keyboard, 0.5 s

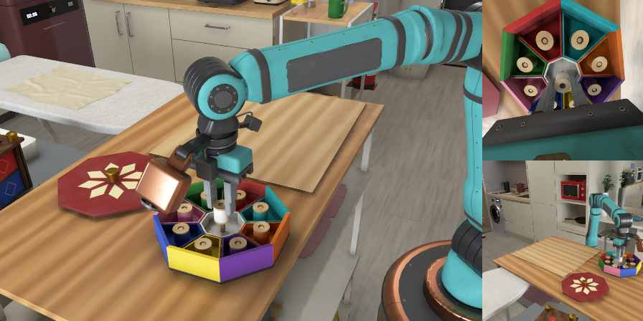R -47 505 686, 0 100 0, 84 0 -54, 29. Base. Camera 579, -1 52 86, 100 2 0

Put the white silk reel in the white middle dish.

> f21 x29
